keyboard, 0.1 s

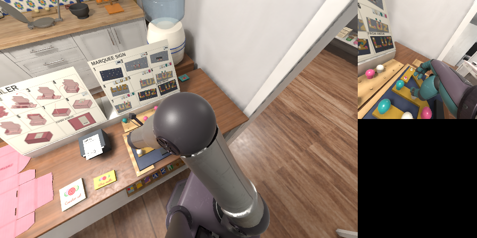R -61 619 357, 10 90 43, 76 -35 54, 32, tips 15 23 124, 24 71 126, 6 70 125, -10 41 65, -21 39 59. Base. Camera 718, 0 86 51, 100 0 0

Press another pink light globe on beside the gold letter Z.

> a21 w9 k3 e2 ring 0 -1 1
